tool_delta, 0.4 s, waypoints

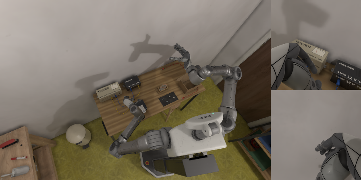R 293 786 671, -90 -12 42, 41 5 91, 104, tips 9 -10 133, 25 112 135, 7 113 135, -11 113 131. L -1 1320 552, 24 73 63, 94 0 -35, 7, tips 17 -33 122, 18 -68 124, 7 -46 80, -11 -43 71. Base. Camera 1521, 3 90 43, 100 -4 0

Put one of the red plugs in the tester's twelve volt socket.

R500500500500500500491i496500500m498468493r499474500 L500500500500500500499t500501500i500500500m500500500r500500500 B500500500
